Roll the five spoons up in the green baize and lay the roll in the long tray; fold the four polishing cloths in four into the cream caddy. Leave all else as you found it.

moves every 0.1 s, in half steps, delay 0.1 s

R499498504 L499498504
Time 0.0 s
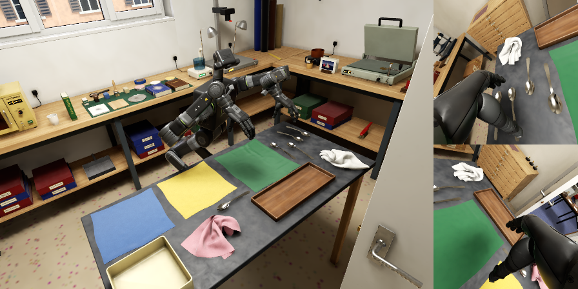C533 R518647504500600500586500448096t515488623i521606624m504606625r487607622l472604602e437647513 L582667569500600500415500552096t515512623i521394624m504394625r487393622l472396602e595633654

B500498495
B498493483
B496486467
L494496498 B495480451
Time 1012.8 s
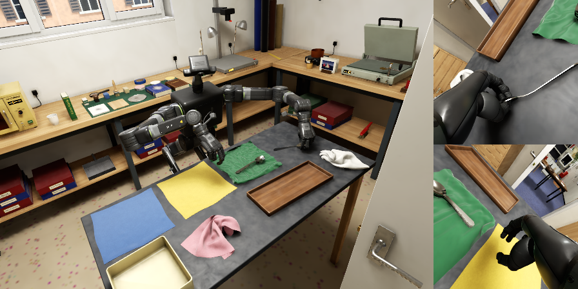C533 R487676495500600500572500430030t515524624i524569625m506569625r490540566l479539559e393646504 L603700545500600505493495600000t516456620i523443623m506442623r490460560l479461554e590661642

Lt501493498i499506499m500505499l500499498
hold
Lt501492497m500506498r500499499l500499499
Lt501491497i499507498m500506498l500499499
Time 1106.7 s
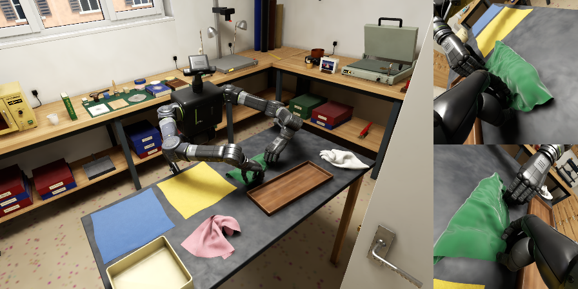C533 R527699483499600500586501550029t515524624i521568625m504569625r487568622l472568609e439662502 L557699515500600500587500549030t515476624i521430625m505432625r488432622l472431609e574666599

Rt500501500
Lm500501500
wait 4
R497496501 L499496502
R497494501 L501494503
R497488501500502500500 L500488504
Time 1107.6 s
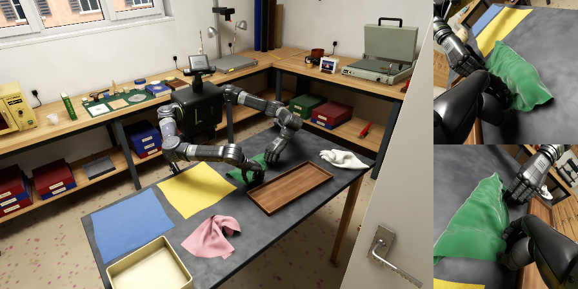C533 R526699483499600500586501550028t515526624i521568625m504569625r488569622l473571610e439661502 L557698515500600500587500549028t515475624i521432625m504432625r488431622l473429610e574666599

R497482501500504500500 L500482504500498500500
R494476500500506500500 L502476505500494500500
R490474498500508500500 L503474508500492500500
R485474499500512500500 L507474511500486500500
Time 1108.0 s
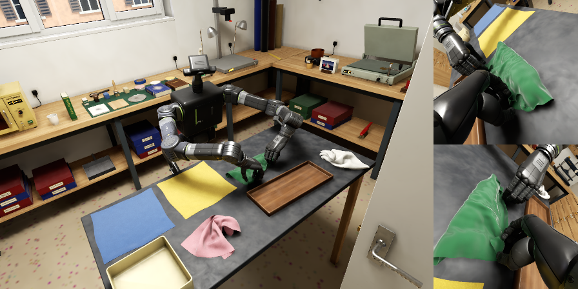C533 R526695483499600500588500547028t515525624i521568625m504569625r488569622l473571610e438660502 L558695516500600500586500551028t515475624i521432625m504432625r488431622l473429610e575664600

R481478499500518500500e469488492 L507478515500480500500
R477480500500524500500e456488492 L508482518500472500500
R472484500500528500500 L509484522500468500500
R468484499498530499500 L509486522500464500500
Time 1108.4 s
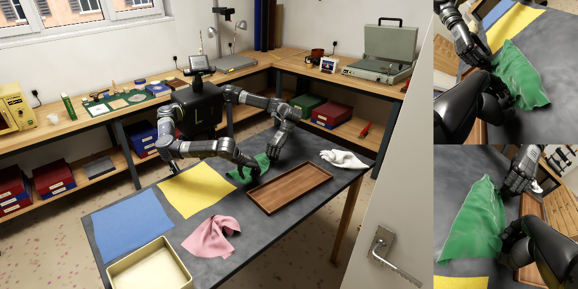C533 R521691482499600500594501533028t515525624i521568625m504569625r488569622l473571610e430658500 L560691519500600500576500565028t515475624i521432625m504432625r488431622l473429610e579664606

R468486501500532500500 L510486525499464502500e524496545
R468486499501532498500 L510488523500464500500e522492545
R468486499500534500500 L510486523500462500500
R467488498500532500500 L509488522500462500500
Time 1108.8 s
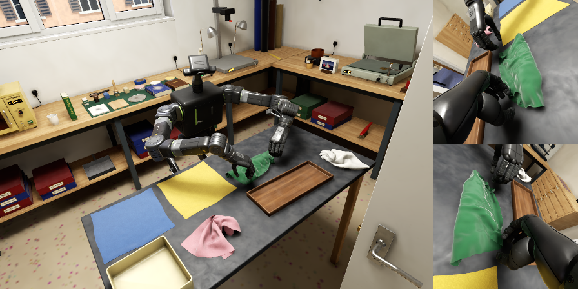C533 R516689482500600500599500515028t515525624i521568625m504568625r488569622l473571610e422657500 L562689523500600500559500580028t515475624i521432625m504432625r488431622l473429610e583663613

R468486501500532500500 L510486523498464499500
R468486501500532500500 L510486525498464499500
R468486501500532500500 L510486525500464500500
R468486499500532500500 L510486523500462500500
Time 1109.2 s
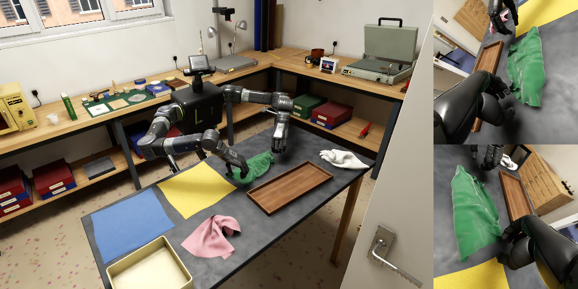C533 R510687482500600500600500492028t515525624i521568625m504568625r488569622l473571610e413655500 L564687527500600500537500593028t515475624i521432625m504432625r488431622l473429610e586662621

R468486499500532500500 L510486523500462500500
R467486498500534500500e468482505 L510486523500462500500
R466488500500534500500 L510486523500464500500
R470486499500530500500 L509486522500466500500
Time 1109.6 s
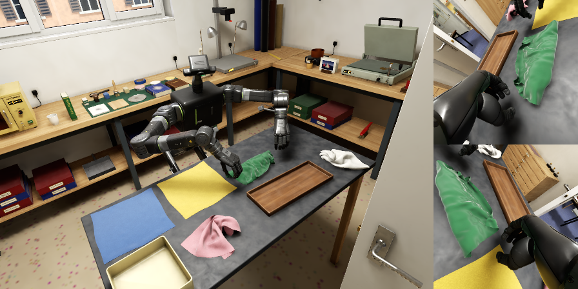C533 R503685481500600500595500470028t515525624i521568625m504568625r488569622l473571610e405653501 L566685531500600500512500599028t515475624i521432625m504432625r488431622l473429610e588660627

R472488500499526502500 L509488521500468500500
R478490500499522502500 L506492517500476500500
R485492501500516500500 L504494512500482500500e503488510
R491496501500508500500 L502496507
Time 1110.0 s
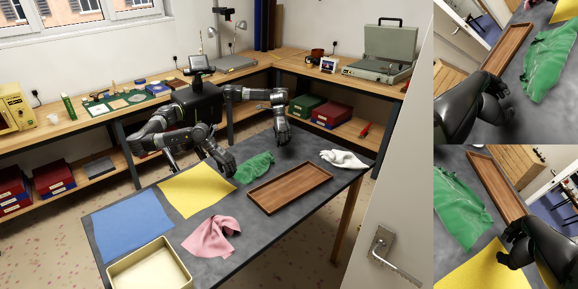C533 R498683481500600500589500454028t515525624i521568625m504568625r488569622l473571610e401651502 L568683535500600499493501600028t515475624i521432625m504432625r488431622l473429610e589659630

L500496504500496500500
hold
hold
R502498505500504500500t500496500i500503500m500503500r500503500l500503500 L496500500500498500500t500504500i500496500m500496500r500496500l500496500
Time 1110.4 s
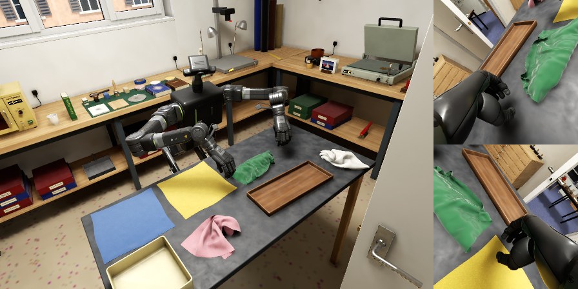C533 R498683481500600500588500452028t515525624i521568625m504568625r488569622l473571610e400651502 L568683535500600500489500599028t515475624i521432625m504432625r488431622l473429610e589657631

R505502510500506500500t500491500i500509500m500509500r500509500l500509500 L493502497500492500500t500509500i500490500m500490500r500491500l500491500
R508508518500512500500t500488500i500511500m500511500r500511500l500511500 L485508494500486500500t500511500i500489500m500488500r500489500l500489500
R510512523500518500500i500509500m500509500 L479512492500480500500i500492500
R512516530500524500500 L471516491500474500500
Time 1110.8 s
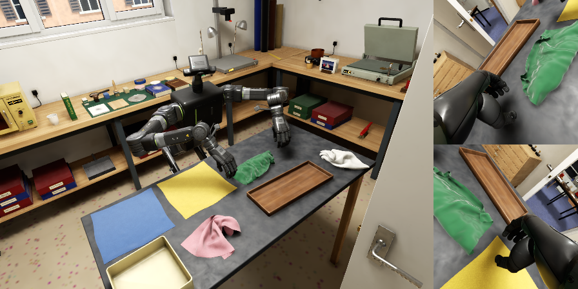C533 R499684483500600500585500447046t515516624i521578625m504578625r488578622l472580610e400651502 L566684534500600500483500599047t515484624i521422625m504422625r488422622l473419610e589657630

R515520533500526500500 L470518489500468500500
R515520533500528500500 L468520488500468500500
R516520532500526500500l500501500 L470522489500468500500
R513522528499524502500 L473522492500474500500
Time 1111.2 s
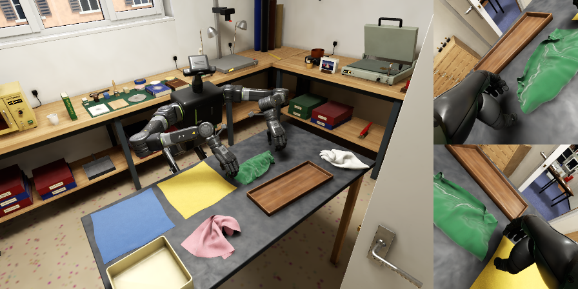C533 R502689489500600501572500431052t515513624i521580625m504580625r488580622l472582610e406651501 L560689531500600500460500592052t515487624i521420625m504419625r488419622l473417610e587658623

R510522525499518502500e525498497 L479522494500478500500
R507520520498514499500 L485520494500482500500
R507520515498510499500 L488522498500486500500
R506522513500510500500 L490522498501488498500
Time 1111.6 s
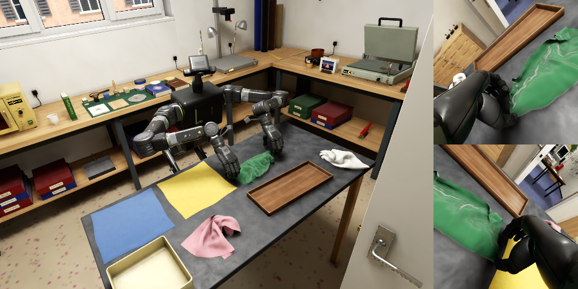C533 R504693493500600500564500423053t515513624i521580625m504580625r488580622l472583610e410652500 L557693530500600500449500586052t515487624i521420625m504419625r488419622l473417610e585660618

R505522510500508500500 L492522499501490498500
R505520510500508500500 L492520499500490500500
R503518510500506500500 L494516500500490500500
R503512508500504500500 L494512500
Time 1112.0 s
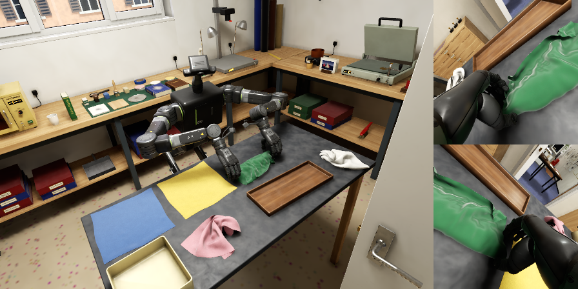C533 R505698495500600500560500420053t515513624i521580625m504580625r488580622l472583610e412653500 L555698530500600500443500582052t515487624i521420625m504419625r488419622l473417610e584662616

R500506504500504500500 L496506500500496500500
hold
R499498502 L499500502
hold
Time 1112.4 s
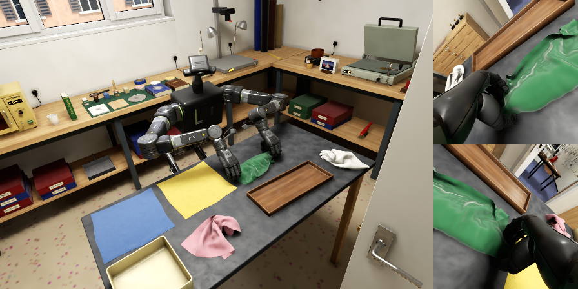C533 R505699495500600500559500419053t515513624i521580625m504580625r488580622l472583610e413654500 L555699529500600500441500581052t515487624i521420625m504419625r488419622l473417610e584663615

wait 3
R501498503
L499498502
R503500503 L499500502
R502500505
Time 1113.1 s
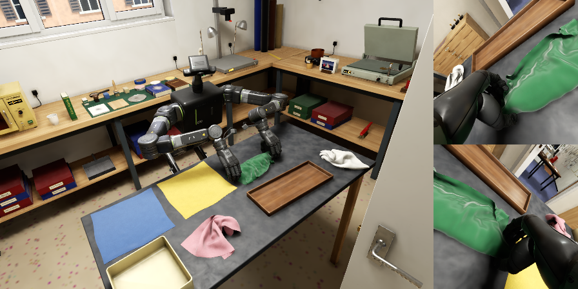C533 R506699495500600500559500419053t515513624i521580625m504580625r488580622l472583610e413654500 L555699529500600500441500581052t515487624i521420625m504419625r488419622l473417610e584663615

hold
hold
R499498502
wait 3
R499498502
R499500502 L499500502
R499504502 L499504502
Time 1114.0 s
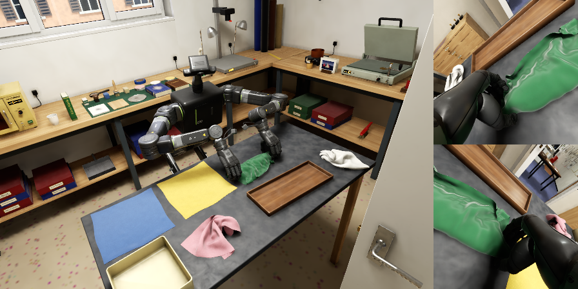C533 R506699496500600500559500419053t515513624i521580625m504580625r488580622l472583610e413654500 L555699529500600500441500581052t515487624i521420625m504419625r488419622l473417610e584663615

R499504502 L499506502
R499504502
hold
hold
